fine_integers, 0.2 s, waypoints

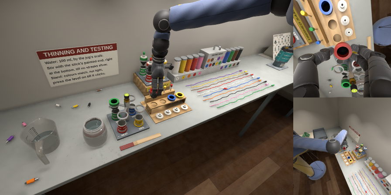R 714 -483 201, 1 -1 -100, -80 60 -1, 47, tips 0 -35 176, 15 34 178, -15 36 177. Base. Camera 280 45 695, 53 -57 -63, -69 -72 7
71432,-48296,20130,-13992,28052,-204,4722,0,-3474,17616,1517,3436,17794,-1517,3559,17734,0,0,0

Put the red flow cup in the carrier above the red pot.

71692,-42720,23154,-15355,27404,-88,3278,0,-2344,17325,1517,2367,17585,-1517,2857,17610,4,1,6
